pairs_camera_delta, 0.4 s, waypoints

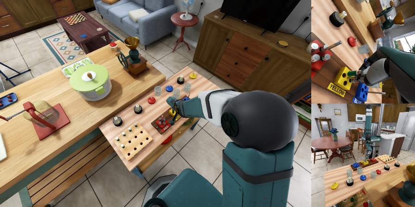R 114 24 810, 27 34 90, -55 -71 43, 2, tips 15 36 124, 17 59 125, 6 45 63. Base. Head 50 57. Camera 805, 0 -54 -84

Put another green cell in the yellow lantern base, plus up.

position x=+3 y=+7 z=+14 rotation rx=+0.5 ry=+0.0 rz=+0.0 grip=-2 thumb thumb_x=+2 thumb_y=+10 thumb_z=-3 index index_x=+1 index_y=-9 index_z=-3 middle middle_x=+0 middle_y=+0 middle_z=+0 | base forward=+0 left=+0 turn_left=+0.0
